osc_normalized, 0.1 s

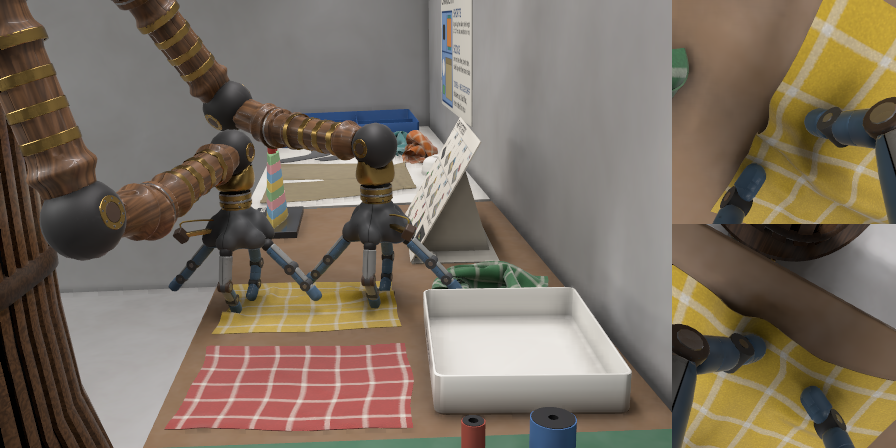R 328 148 19, 0 0 -100, 26 97 0, 50, tips 0 -34 179, 146 0 158, 0 35 179, -146 0 157. L 588 163 19, 0 1 -100, -26 -97 -1, 55, tips 0 37 179, 146 0 158, 0 -37 179, -144 0 160. Base. Camera 589 -1220 522, -5 97 -26, 100 5 -4

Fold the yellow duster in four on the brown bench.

[0.000, 0.000, 0.000, 0.000, 0.000, 0.000, 0.35, 0.000, 0.000, 0.000, 0.000, 0.000, 0.000, 0.000, 0.000, 0.000, 0.000, 0.000, 0.000, 0.000, 0.000, 0.000, 0.000, 0.000, 0.000, 0.41, 0.000, 0.000, 0.000, 0.000, 0.000, 0.000, 0.000, 0.000, 0.000, 0.000, 0.000, 0.000, 0.000, 0.000, 0.000]
